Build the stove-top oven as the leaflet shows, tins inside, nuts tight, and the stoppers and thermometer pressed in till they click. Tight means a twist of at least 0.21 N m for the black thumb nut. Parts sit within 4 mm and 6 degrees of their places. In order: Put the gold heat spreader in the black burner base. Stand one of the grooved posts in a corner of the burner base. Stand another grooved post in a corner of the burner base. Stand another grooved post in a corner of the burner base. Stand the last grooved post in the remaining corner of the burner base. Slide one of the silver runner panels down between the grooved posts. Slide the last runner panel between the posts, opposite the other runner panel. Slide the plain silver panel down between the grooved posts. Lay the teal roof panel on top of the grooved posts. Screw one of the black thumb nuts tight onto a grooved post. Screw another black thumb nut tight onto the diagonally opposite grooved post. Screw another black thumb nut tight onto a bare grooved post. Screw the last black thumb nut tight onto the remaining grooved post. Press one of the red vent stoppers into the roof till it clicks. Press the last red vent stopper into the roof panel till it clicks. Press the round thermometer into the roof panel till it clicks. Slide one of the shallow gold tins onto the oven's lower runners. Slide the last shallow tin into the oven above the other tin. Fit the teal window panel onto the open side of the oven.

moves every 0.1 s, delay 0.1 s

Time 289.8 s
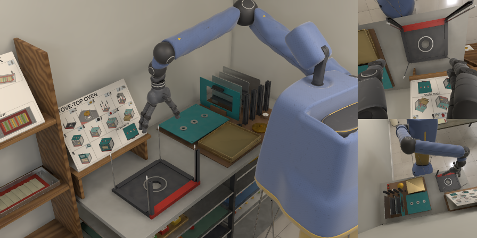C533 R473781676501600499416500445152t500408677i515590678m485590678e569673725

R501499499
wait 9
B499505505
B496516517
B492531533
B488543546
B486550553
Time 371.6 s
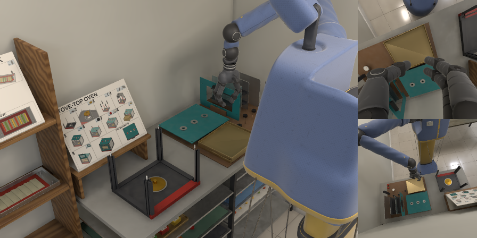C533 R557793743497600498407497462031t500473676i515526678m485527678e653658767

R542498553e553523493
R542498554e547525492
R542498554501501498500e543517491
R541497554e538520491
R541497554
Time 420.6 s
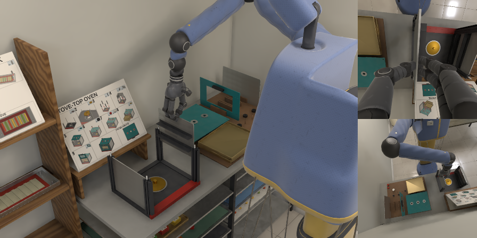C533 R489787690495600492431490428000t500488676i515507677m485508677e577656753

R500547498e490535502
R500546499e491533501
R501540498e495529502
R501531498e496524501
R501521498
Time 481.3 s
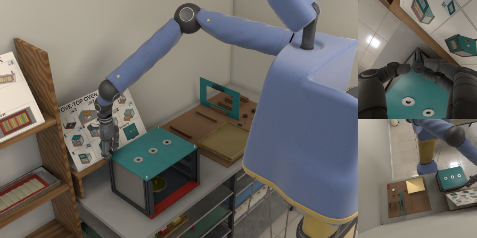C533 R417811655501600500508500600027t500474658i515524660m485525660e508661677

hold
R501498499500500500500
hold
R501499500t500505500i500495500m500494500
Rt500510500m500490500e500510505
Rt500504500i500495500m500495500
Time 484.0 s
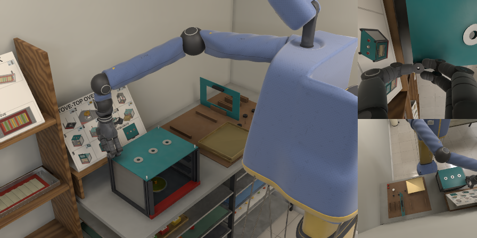C533 R416811656501600498553498415015t500481658i515519660m485518660e513693695

R503498499500552500500
R503498499501552500500
R503498499501552500500
R503498498500551500500e501515500
R503498498500551500500
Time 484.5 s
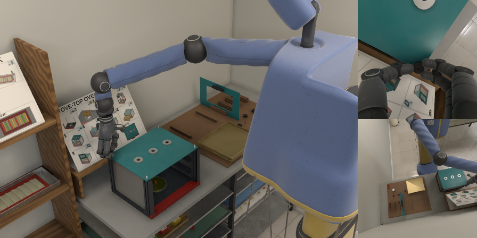C533 R417812657500600498462499407015t500481658i515519660m485518660e515703697

R503498498500551500500
R502498497501550500500
R502498497501549500500e498505495
R502498497500549500500e497499496
R502498497500549500500e497499496
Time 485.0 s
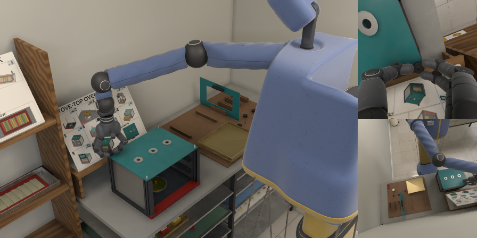C533 R417812656500600499404499473015t500481658i515519660m485518660e516709698

R501497497500549500500e497501495
R501497496500548500500m500485491e496500494
R501498496500546500500e495494494
R501498496500541500500e493483494
R501497497500530500500e494483495
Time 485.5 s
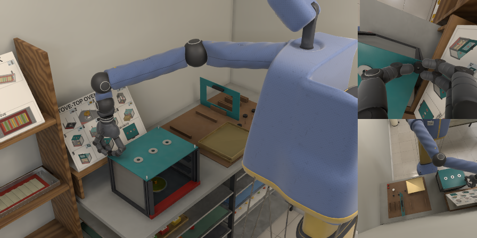C533 R417812656500600500417500555015t500481658i515519660m485518660e516708698

R501497497500515500500
hold
hold
Rt500512493i500488494m500488493
Rt500504498i500496498m500496498e497495496
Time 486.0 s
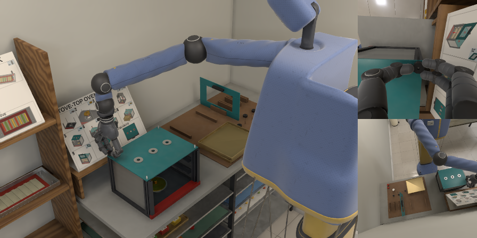C533 R417812656500600500430500571015t500481658i515519660m485518660e515703697

Rt500499500i500501500m500501500
Rt500498500i500502500m500502500
Rt500496500i500503500m500503500
Rt500495500i500504500m500504500
hold
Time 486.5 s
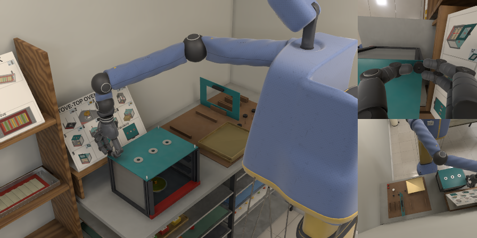C533 R417811655500600500429500571021t500478658i515522661m485521661e515702697

Rm500503499
hold
Ri500500499
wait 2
R501498500500497500500
R501497500500485500500e498493498
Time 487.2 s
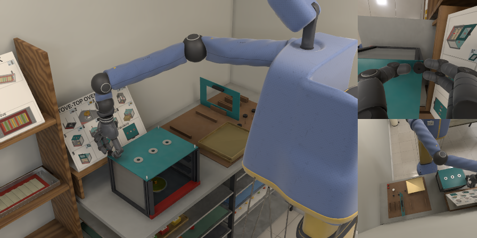C533 R417811655500600500429500571027t500475658i515524660m485524660e515702697

R501497500500471500500
R501497499500458500500
R502498499500450500500e497484497
R501498500500447500500
R501498501500447500500
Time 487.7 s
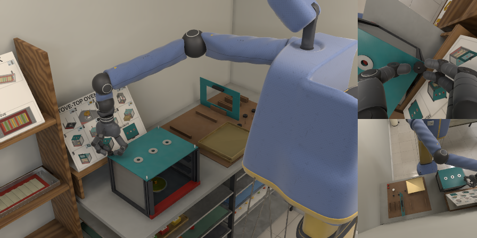C533 R418811655500600500402500521027t500475658i515525660m485524660e514696697

R501499501500446500500e497483495
R500498501500446500500
R500498500500446500500
R500499499499447500500e495481488
R500498500500446500500
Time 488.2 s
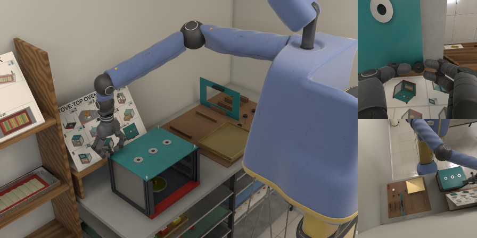C533 R417811656500600499427499431027t500475658i515525660m485525660e513685695

R500498500500445500500
R499498500500444500500
R499499499500444500500e493481482
R500499499500443500500
R500498499500443500500e494477479
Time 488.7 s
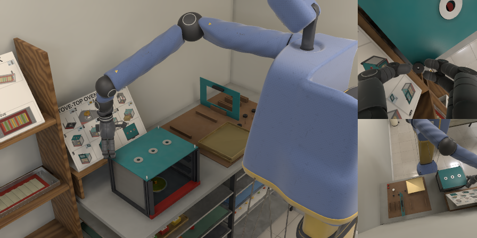C533 R417811656501600499519498402027t500475658i515525660m485525660e511673688

R500499498500444500500
R500498498500444500500
R500498499499447500500
R500498499499452501500
R501498499500456501500e498497493
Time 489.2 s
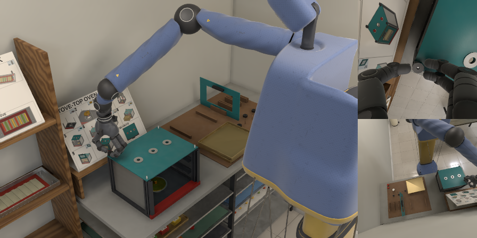C533 R416811656502600499593498464027t500475658i515525660m485525660e508662677

R502498498500457500500e499504499
R502499498500457500500e499507501
R501499499500457500500e499505500
R502499498500457500500e499505500
R502499498500457500500e499506501
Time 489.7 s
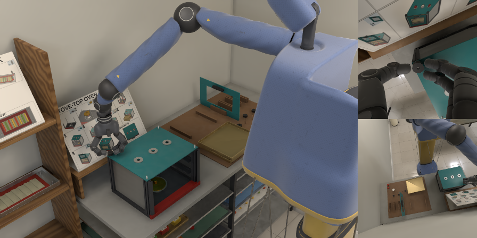C533 R416811656501600500591499541027t500475658i515525660m485525660e508660676

R502500498500457500500
R501499499500457500500e498502496
R501499499500457500500e499506501
R502500499499460500500e501511509
R502501499499467500500e501511508
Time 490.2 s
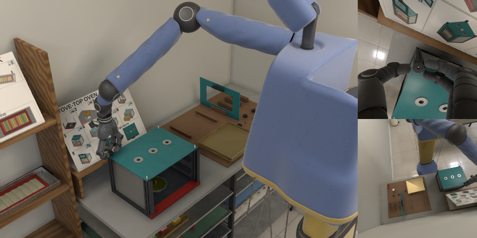C533 R416811655501600500536499593027t500475658i515525660m485525660e508660675

R502500500500481500500
hold
hold
hold
hold
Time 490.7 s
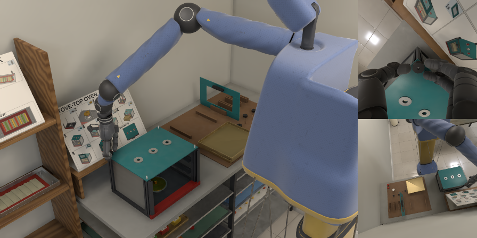C533 R417811655501600500505500600027t500475658i515525660m485525660e508661677

Rt500502500i500498500m500499500
Rt500505500i500490500m500490500e499509503
R500499499i500495500
R501499499i500495500m500495500
Rt500499500i500499499e499507501
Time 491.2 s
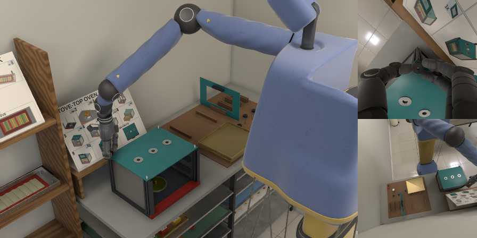C533 R417811655501600500506500600018t500478658i515519660m485518661e508662678

Rt500506496i500493496m500494496
R501499498t500513492i500487493m500488493
Rt500517490i500484491m500485491
Ri500484492m500485492
R501498498500510500500t500517491i500482491m500483491
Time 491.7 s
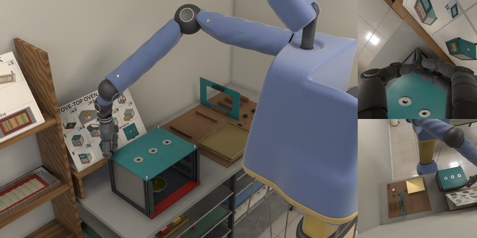C533 R417811655501600500506500600016t500480657i515519660m485518660e508663678

R500498498500525500500
R500499498500540500500i500482491
R500499498500550500500
R500499499500556500500
R500499499500557500500
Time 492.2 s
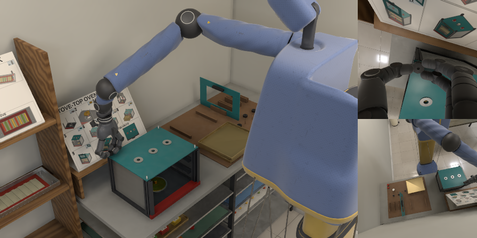C533 R416811655501600499562500579015t500480658i515519661m485518661e509669683

R500499499500557500500
R500499499500557500500
R500499499500557500500
R500499500500557500500
R501499500500556500500
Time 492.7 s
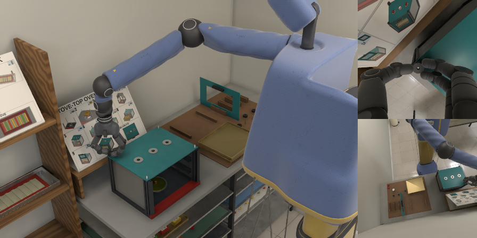C533 R416811656501600499599499489015t500480658i515519661m485518661e511682691

R501499500500555500500
R501499500500555500500e500521503
R501498499500555500500
R502498499500554500500
R502498499500552500500
